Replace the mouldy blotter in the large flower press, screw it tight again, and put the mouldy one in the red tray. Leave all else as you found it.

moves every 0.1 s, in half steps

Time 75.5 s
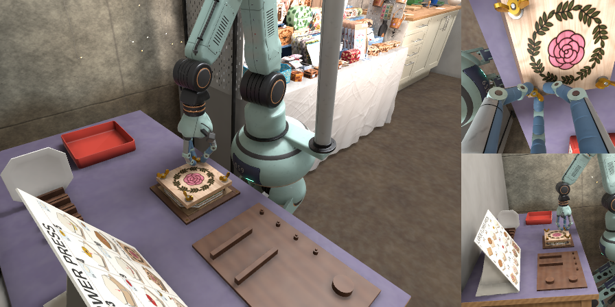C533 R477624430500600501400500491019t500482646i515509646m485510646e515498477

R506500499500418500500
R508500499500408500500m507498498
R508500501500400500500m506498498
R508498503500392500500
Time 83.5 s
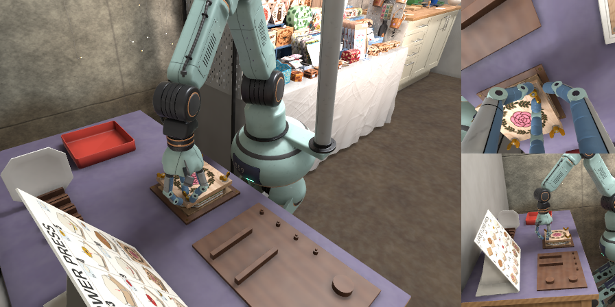C533 R474624388500600501403500525022t500483646i515509646m479508648e503508451

Rm525502491
hold
R500502500500494500500m526502490
R502502502500482500500m527502489
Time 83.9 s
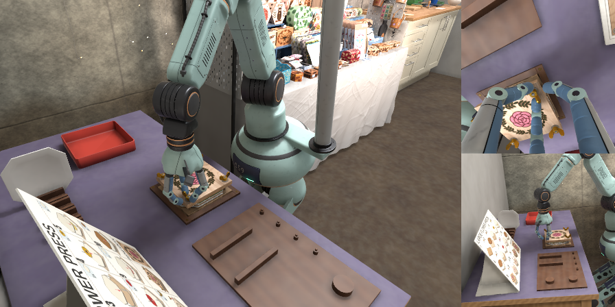C533 R474624388500600500403500523022t500482647i515509646m480508648e503508451

R504502503500468500500t500495502m528502489
R502500500498458500500t500497501m521500490
R501498496498456500500m517501491
R501496494500458502500t500501499m513499493
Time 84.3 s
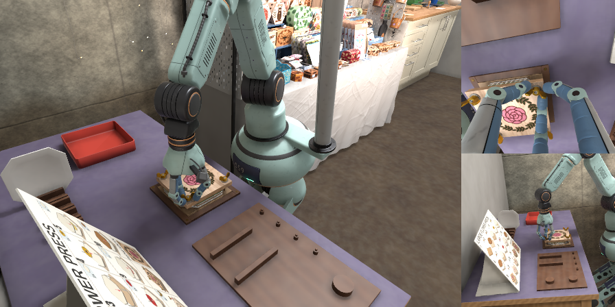C533 R474624389501600500400501494020t500478648i515509646m495513644e503508452

R503496492500456502500t500502499m510498494
R503496492500456500500t500503499m508497495
R503498494500458500500t500503499m507497496
R503498494498458500500m506496496
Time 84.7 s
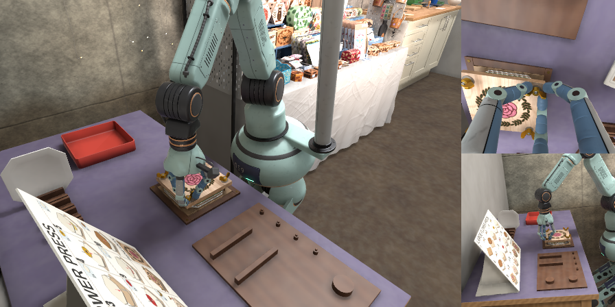C533 R475624389500600501406500467019t500481647i515509646m493513644e503508452

R503498494498456500500m505496496
R503498496500454500500m505496497
R504498497500452500500m505496497
R504498499500450500500m506498497
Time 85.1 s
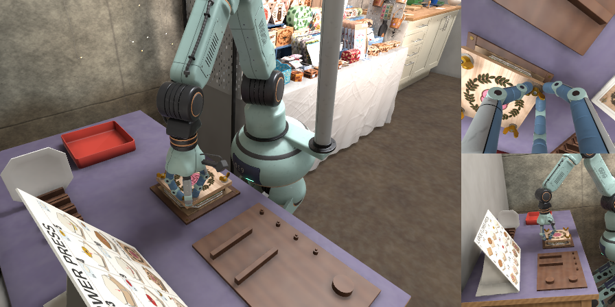C533 R475624388500600500425500434019t500481647i515509646m489512645e503508452

R504500499500444500500m506497497
R506500499500436500500t500502500m505496498
R506500501500426500500
R508500503500408500500m504496498
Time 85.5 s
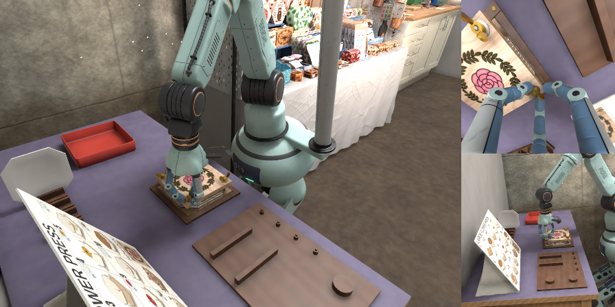C533 R476624388500600500467500406019t500481647i515509646m487511646e504508452

R509500505500390500500t500503499m504495498
R507500507502384500500m504495498
R505500507502384500500m505495498
R503500508500382500500
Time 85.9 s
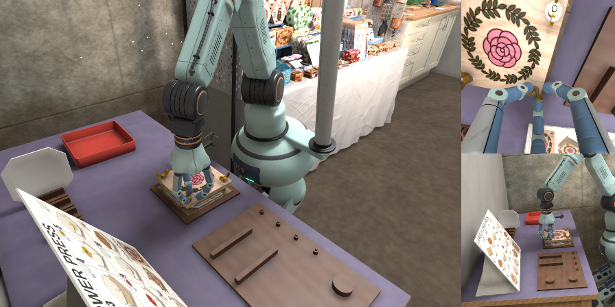C533 R477624390500600500549500413020t500482647i515509646m484509647e504507453

R501500508500382500500t500502499
R497500508502382500500
R495500507502382500500
R495500507502382500500
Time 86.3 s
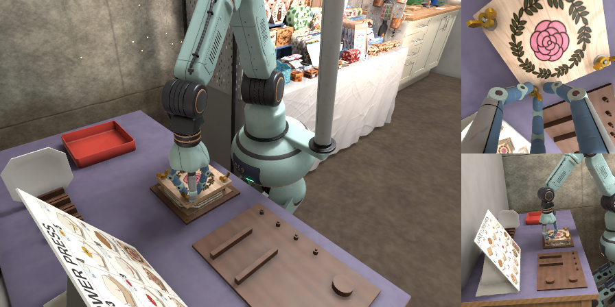C533 R477624391500600500598500482019t500482647i515509646m485508646e504507455

R493500505500382500500t500502499
R492500503500384500500
R492500501500388500500
R494500499502408500500t500502499m505498498
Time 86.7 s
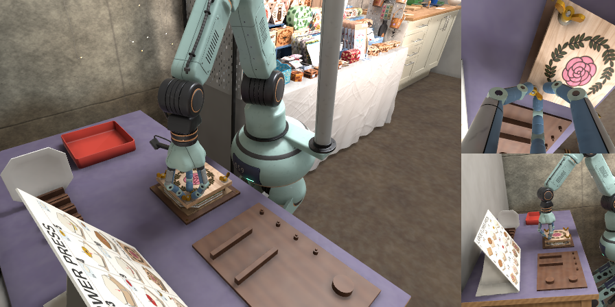C533 R475624392500600500580500561018t500482647i515509646m486508646e504507455

R496500499502438500500m505499498
R498500500500468500500m504499498
hold
Rm503499499
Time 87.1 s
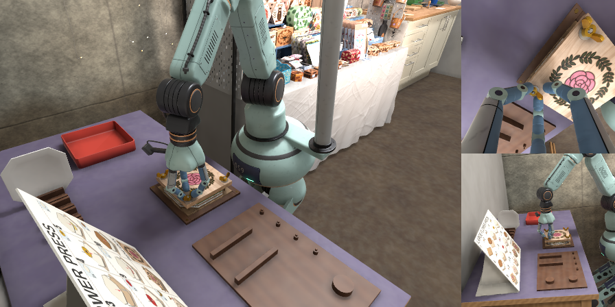C533 R475624392500600500566500575018t500482646i515509646m486508646e504507454

Rt500501499
R500500500500504500500m502499499
R502500500500530500500
R504498501500562500500
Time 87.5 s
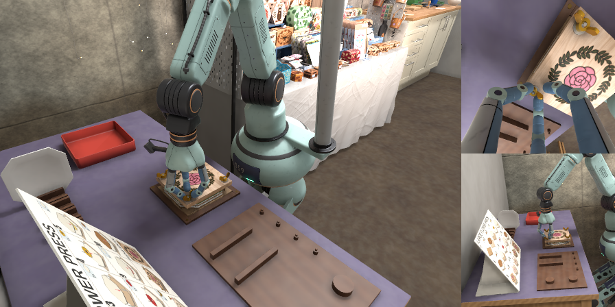C533 R475624392500600500576500565018t500483646i515509646m487508646e504507454

R504490501500586502500m501500499
R502480500500602502500t500500501m499501500
R500474500498608500500t500499501m497501501
R500476500498608500500
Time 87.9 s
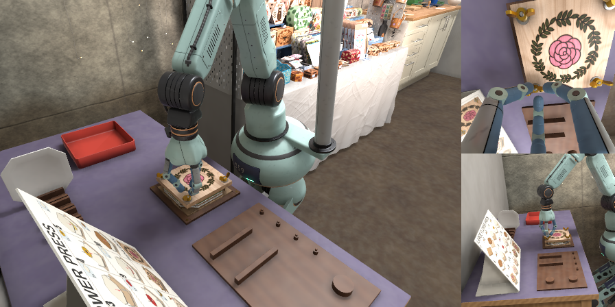C533 R475619392500600499600500495018t500483646i515509646m486508646e505506457

R500486500500610500500
R500496498500612500500
R500500498500610500500
R500500498500610500500
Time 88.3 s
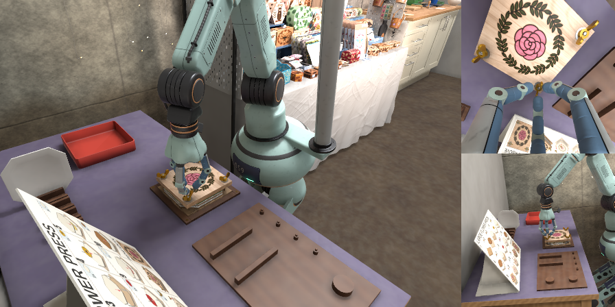C533 R475618392499600500565501424019t500482647i515509646m485509646e505505457

R501500496498610500500
R499500496498610500500
R499500496500608498500
R501500496500608498500
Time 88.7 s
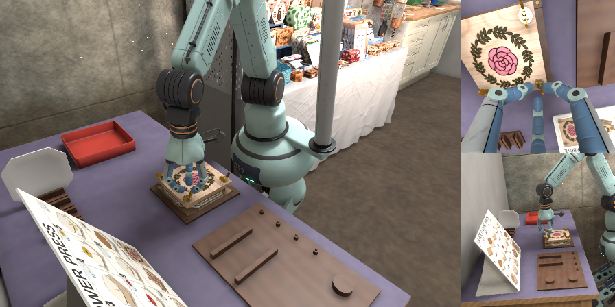C533 R475618391500600501489501401019t500482647i515509646m485509646e505506457

R501500494498610500500
R501500494498610502500
R499500496500610500500
R499500496500608500500
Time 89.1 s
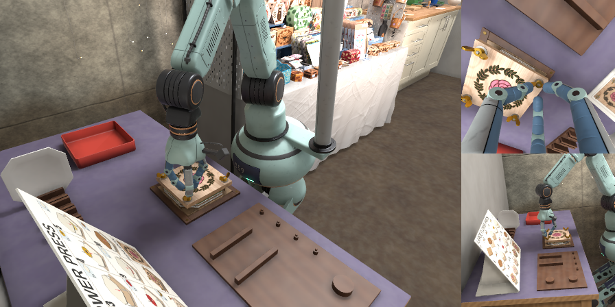C533 R475618390500600500419500441019t500482647i515509646m485509646e505506456

R499500494500610500500
R501500494498608500500
R501500496498608500500
R501500496500608500500
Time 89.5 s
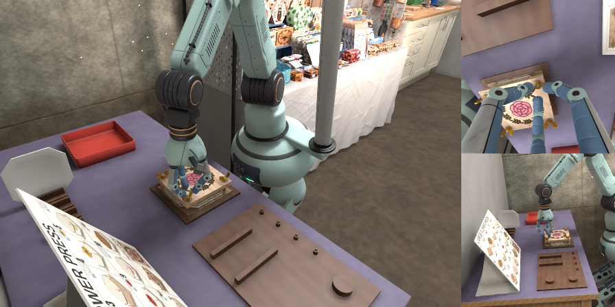C533 R475618389500600500400500507019t500482647i515509646m485509646e505506455

R501500496500610500500
R501500496500610500500
R501500496500610500500
R501500496500610500500
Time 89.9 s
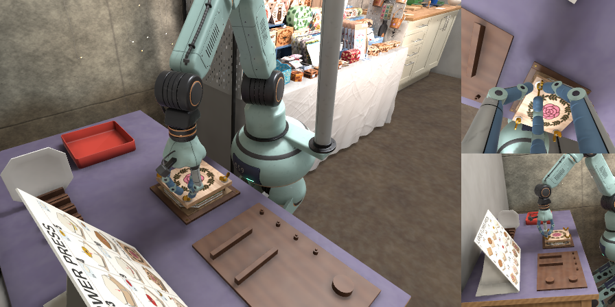C533 R475618388500600500446500584019t500482647i515509646m485509646e504507454

R500500498500608500500
R500500500500600502500
R500500500500564502500
R500500500500524500500
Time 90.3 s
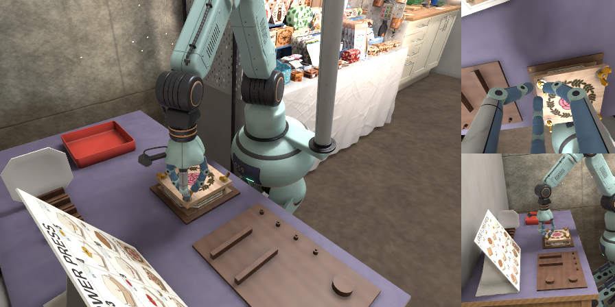C533 R475618388500600500500500600019t500482647i515509646m485509646e504507454

hold
hold
hold
R500512500500496500500
R500522500500494500500
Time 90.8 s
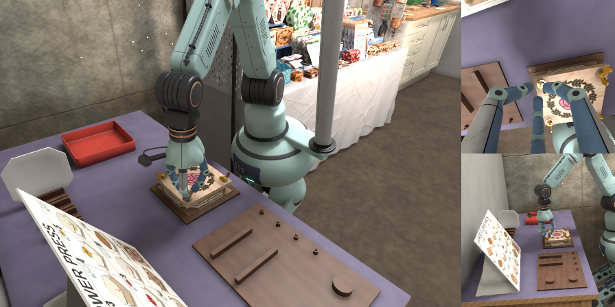C533 R475619388500600500501500600019t500482647i515509646m485509646e504507454

R500524500500494500500
R500520500498488500500
R502512500500458500500
R504506501500430500500
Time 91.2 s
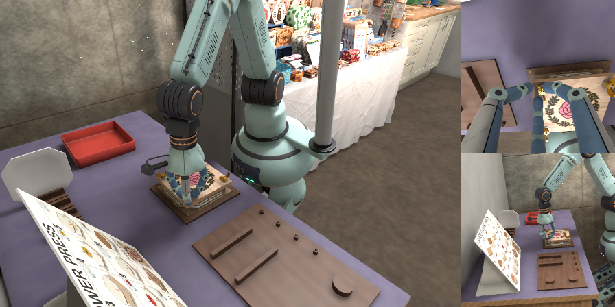C533 R475623388500600500485500599019t500482647i515509646m485509646e503508452

R506502501500424500500
R506500503500428500500
R504500503500428500500m500501501
R504502503500422500500m500503501
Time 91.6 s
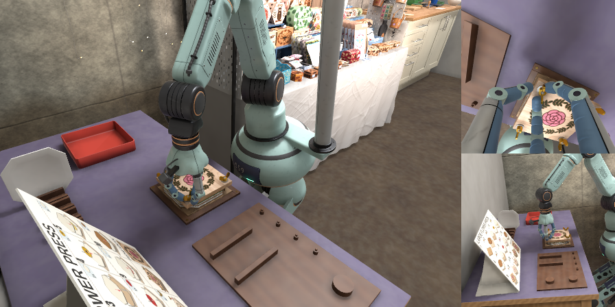C533 R476624388500600500441500580020t500482647i516511647m484507646e504508452

R503500504500414500500i499497500
R503500506500406500500m501504500
R503502508500396500500i499494499m502505501
R501502508500394500500i498492498m503510501
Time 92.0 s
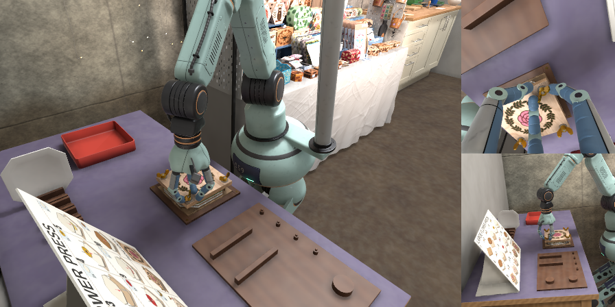C533 R477624390500600500401500516024t500482647i516519648m483499645e504507454

R499500506502418500500i498488498m502514502
R501500496500536500500i498490498m501509501
Ri498491498m501507501
Rm501505500
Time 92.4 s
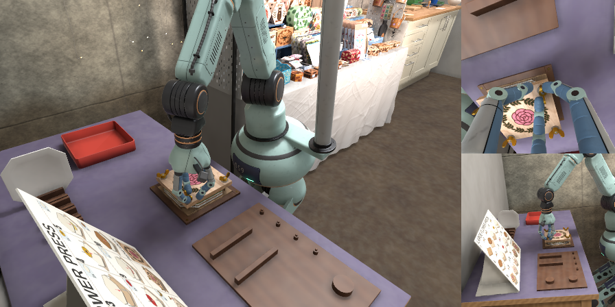C533 R477624390500600500401500512020t500482647i515507646m485512647e504507454

Ri499498499m500499500
Ri499499499m500498499
R500500502500490500500m500497499
R500500502500472500500i499500499
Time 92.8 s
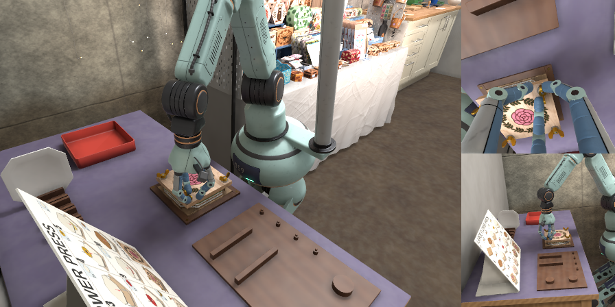C533 R477624390500600500400500507020t500482647i516506646m485510646e504507454

R499500504500454498500m500498500
R499500506502438498500i499500499
R499500506502424500500i498500499
R499500506500412500500
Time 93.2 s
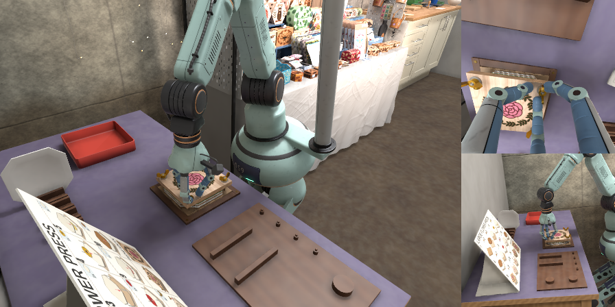C533 R477624391500600500409500459021t500482647i516509646m484508647e504507454

R497500508500402500500
R495500507500394500500i498498500
R493500505500390500500m501501500
R492500503502388500500i497497499
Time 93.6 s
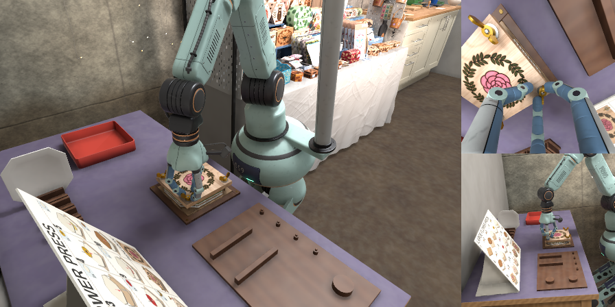C533 R476624392500600500464500407021t500482647i516510647m484508647e504506455

R492500501502390500500i497497499
R492500499500388500500m502501500
R492500499500388500500
R492500497500390500500m502502500
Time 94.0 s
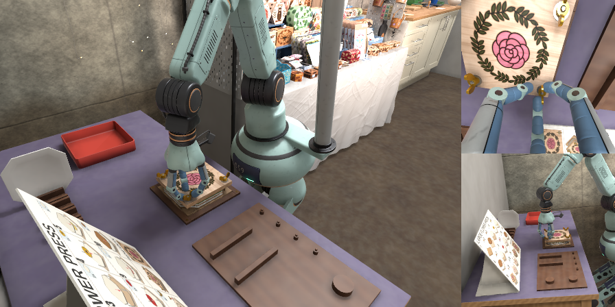C533 R474623392500600500536500407020t500482647i516509647m484508647e504507454

R495500495500390500500
R495500495500388502500
R495500493500390502500
R497500492502390500500m503502499
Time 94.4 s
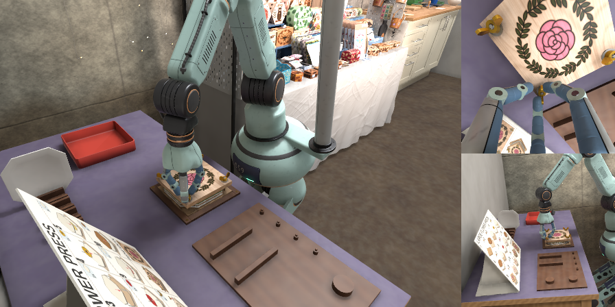C533 R473623391500600500593500462020t500482647i515508647m484509647e503507454

R499500492502388500500
R501500492500390500500i498499499
R503500492500392500500i498500499
R505500493500390500500
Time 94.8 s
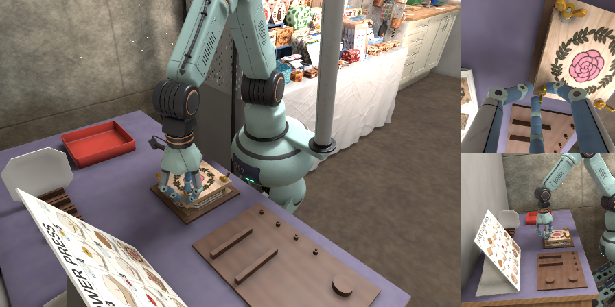C533 R473623389500600500586500551022t500482647i516513647m483503646e503508452

R505500495500408500500
R504500499500450500500i496493498m504510500
Ri497488497m504513501
Ri496491497
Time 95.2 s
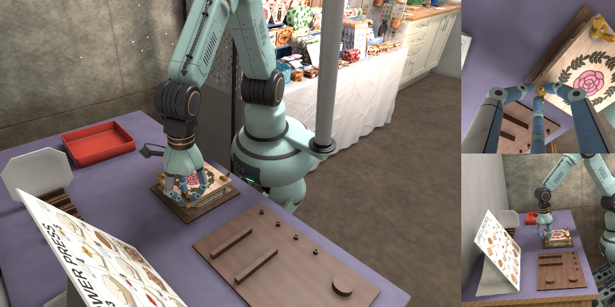C533 R474623388500600500566500576019t500482647i515510646m485510646e503508452

Ri498493498m502506500
R498500500500506500500
R498500502500532500500m501503500
R497498504500562500500i499497499
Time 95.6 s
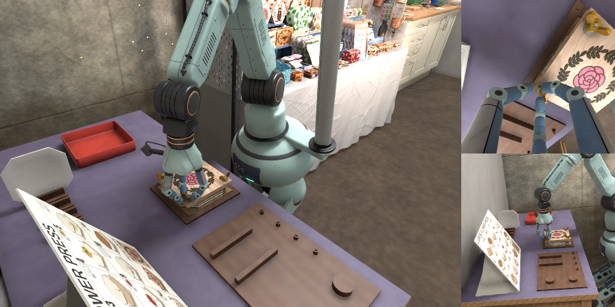C533 R473623389500600500577500564019t500482647i514505645m486513646e503508452

R498488502498588500500i499499500
R500480500498606500500i500502501m499498501
R500476500500612500500i501504501m498496500
R500478500500614500500i502504501m498495500
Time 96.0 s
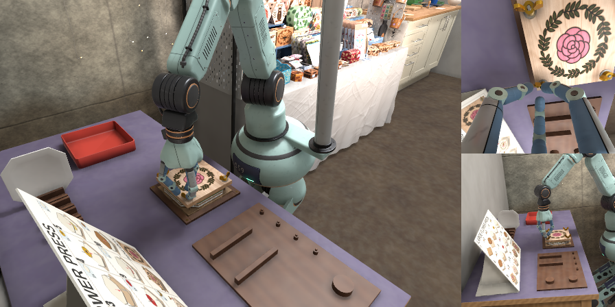C533 R473619389500600500600500491019t500482647i514507646m485511647e504507454

R499486504500614500500
R501496508500614500500
R502500516500614500500
R503500523500616500500
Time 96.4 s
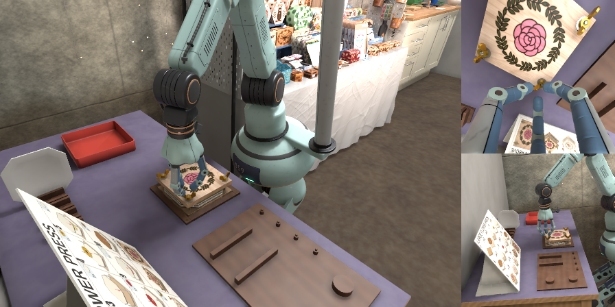C533 R474618391500600500559500419020t500482647i516509646m484509647e505506456

R504500529500614500500
R503500535500614500500
R505500539498614500500
R506500545498616500500
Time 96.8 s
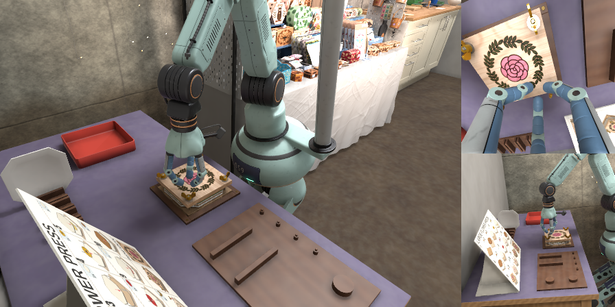C533 R475618399500600500478500402020t500482647i516509646m484509647e506504461

R506500547500616500500
R506500549500614498500
R505500551500614498500
R507500553500616500500
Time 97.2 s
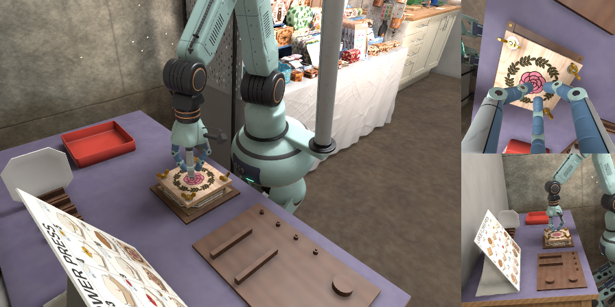C533 R476618410500600500412500452020t500482647i516509646m484509647e510501468

R507500551500614500500
R508500549500616500500
R506500547500614500500
R504502545500612500500
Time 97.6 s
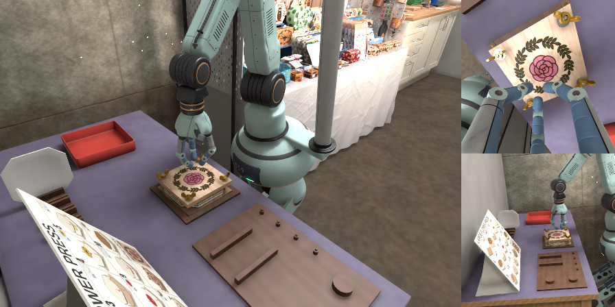C533 R477618420500600499406500535020t500482647i516509646m484509647e514499475

R504502543500616500500
R505500537500614500500
R504500531500614500500
R503500525500612500500
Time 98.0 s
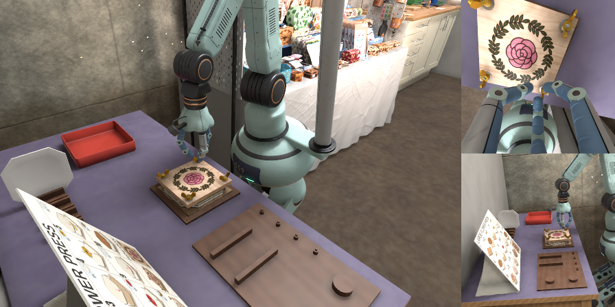C533 R478618428500600499465501594020t500482647i516509646m484509647e518498480

R502500516500614500500
R501500510500608500500
R501500506500568500500
hold
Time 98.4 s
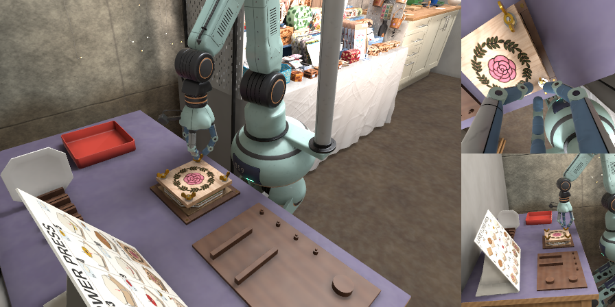C533 R478618430500600499526501596020t500482647i516509646m484509647e519497482

hold
hold
hold
R498512500
R496522501500496498500
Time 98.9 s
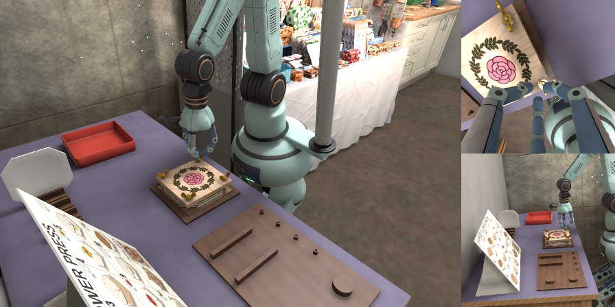C533 R478619430500600499526501597020t500482647i516509646m484509647e519497481

R494524501502494498500
R494520501500490500500
R500514502500462500500
R504506501500432500500
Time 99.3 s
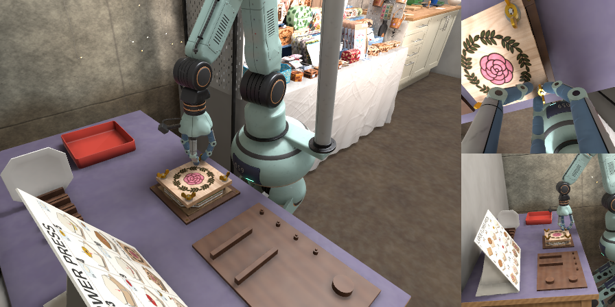C533 R477624431501600500505500600020t500482647i516509646m484509647e516498478

R506502499500424500500
R506500501500430500500
R506500503500428500500
R506500503500422500500m501502500
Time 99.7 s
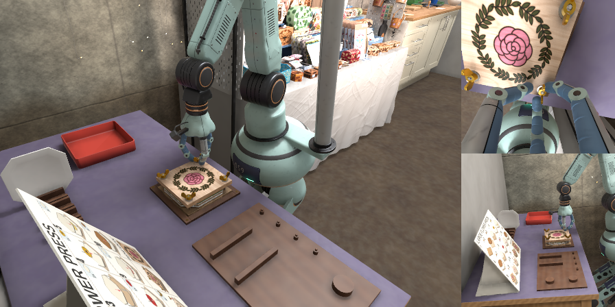C533 R479624431500600500451500587021t500482647i517511647m484507646e516498478

R506500503500414500500i499498500
R505500505500406500500i498497500m501503501
R503500506500394500500
R503500508500388500500i498497499
